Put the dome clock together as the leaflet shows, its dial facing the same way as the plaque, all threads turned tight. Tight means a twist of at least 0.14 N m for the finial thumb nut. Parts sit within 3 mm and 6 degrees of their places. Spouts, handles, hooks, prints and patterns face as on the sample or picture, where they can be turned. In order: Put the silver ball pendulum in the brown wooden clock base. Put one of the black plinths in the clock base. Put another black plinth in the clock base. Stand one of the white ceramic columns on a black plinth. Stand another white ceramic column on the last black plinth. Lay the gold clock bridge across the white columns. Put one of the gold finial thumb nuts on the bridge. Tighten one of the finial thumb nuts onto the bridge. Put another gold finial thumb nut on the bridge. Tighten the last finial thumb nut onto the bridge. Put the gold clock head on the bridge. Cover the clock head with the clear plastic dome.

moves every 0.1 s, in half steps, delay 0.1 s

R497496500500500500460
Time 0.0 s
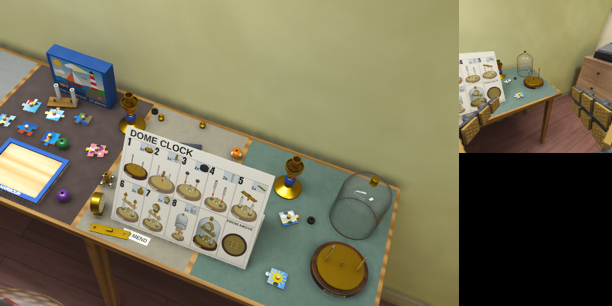C552 R513739314573532560566491425132e455612276

R487500513500488500460
R472504531499468501460
R454508550497448503500
R441510563496434504460
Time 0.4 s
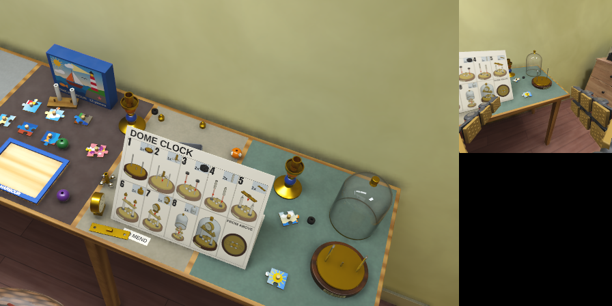C552 R509740318563533570576491436127e456613275

R432512568496428504460
R431514570496424504460
R430514568494424503460
R430512568496424501460
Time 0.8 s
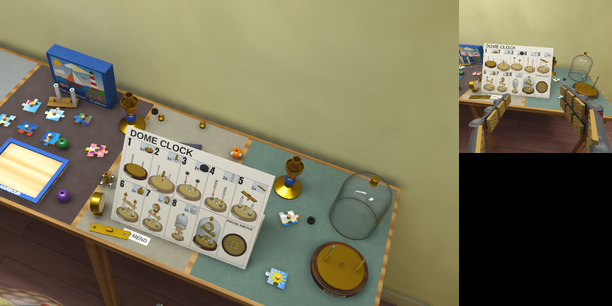C552 R496743332519537591598492483093e464614276

R428512570496424501460
R428514570494424500460
R431512567494424500466
R430512565494424500500
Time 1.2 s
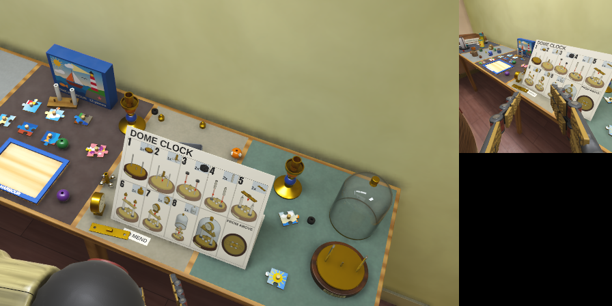C552 R481746346469540586593493537056e475616288

R431512564494424497500
R431512564496426496500
R434510561497428497500
R437510558497430497500
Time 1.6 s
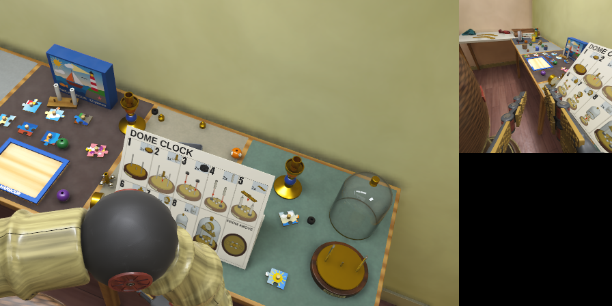C552 R467750360429544555559494581036e482619311

R439510555499432496500
R441510554499434496500
R444510551499438496500
R448508550500440497500
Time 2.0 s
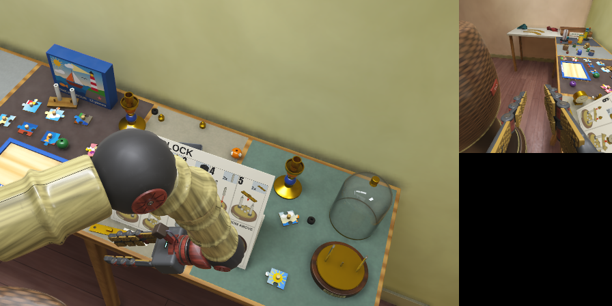C552 R455753372413547513512495599036e479623337

R449508548500440497500
R451510550501442496500
R451510550501442496500
R452508548501442496500
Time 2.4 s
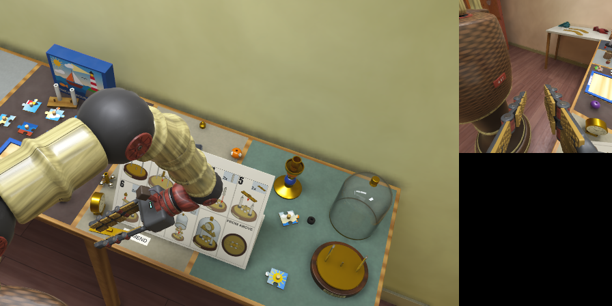C552 R445755383417549474468496595036e470628359

R454508550503442494500
R454510550504444496500
R455510551503444497500
R458510551503442497500
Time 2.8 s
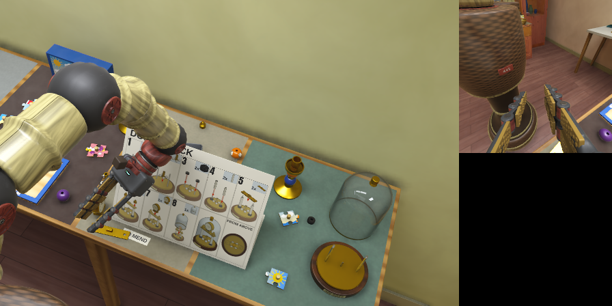C552 R435758394437552442431496572036e455634377

R459512553503440497500
R459514555504438496500
R464516560506436497500
R469520562506434497500
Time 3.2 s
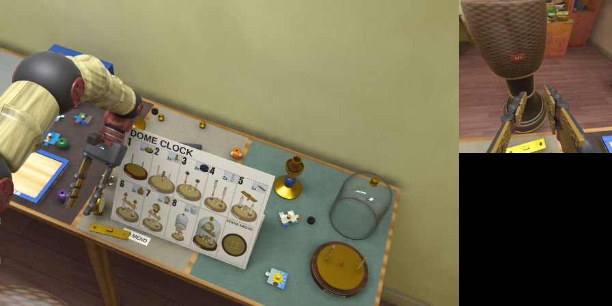C552 R427761407470555422406497534036e436642391

R473524567504432499500
R476526569506428500500
R483530574506426500500
R491532575507426499500
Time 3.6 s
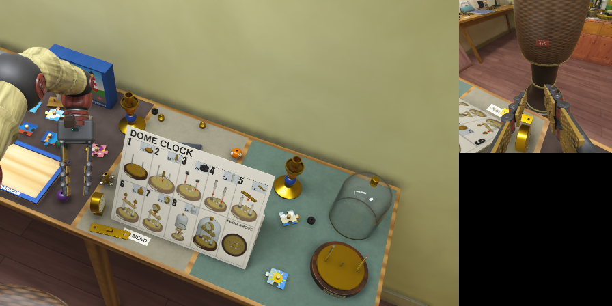C552 R421767422513557419402498483036e416653400

R498536576507426501500
R502538578507426501500
R505540581506426503500
R505540581507424504500
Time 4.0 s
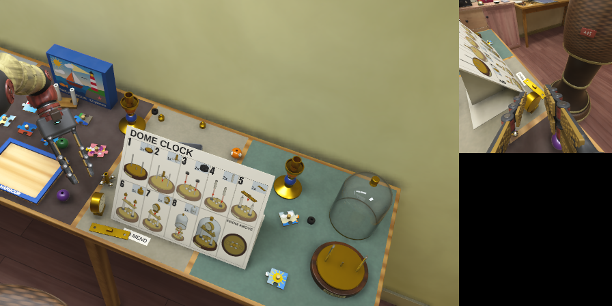C552 R420775439552560439424499434036e399662402

R503540579507426504500
R503536574507430504500
R505530561504442504500
R506520545503456503500
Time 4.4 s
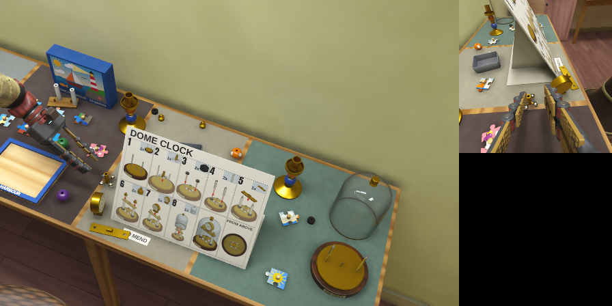C552 R419784456573563474467499406036e389666400

R506512525503474503500
R504504507
R504498499501498501500
hold
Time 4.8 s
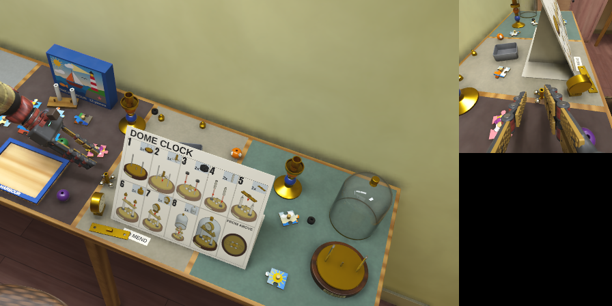C552 R420787461576564486482500402036e387666399

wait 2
R504496496
R506494494
R506494494
R504494496
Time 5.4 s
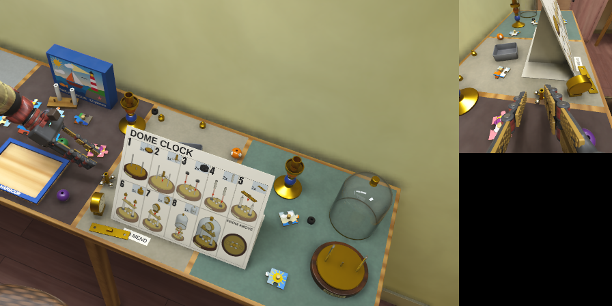C552 R420787461575564486482500402036e387665399

hold
hold
R501498496500498500500
R510504487500490500500
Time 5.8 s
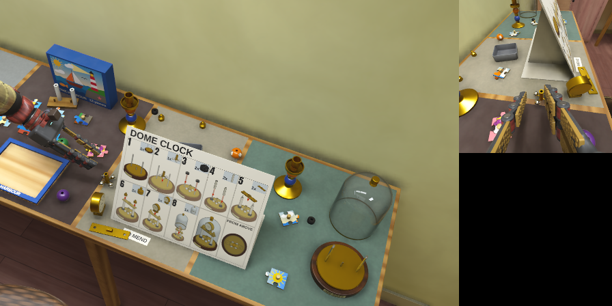C552 R420786461575564486482500402036e388665399

R520514480500484500500
R530522473500476500500
R534530472500472500500
R532538479501480501500
